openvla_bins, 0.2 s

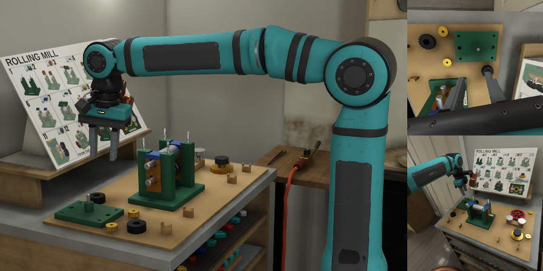R -232 41 1435, -9 94 32, -97 -16 19, 38. Camera 576, 0 -96 -27

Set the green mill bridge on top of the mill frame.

113 166 126 123 153 125 87
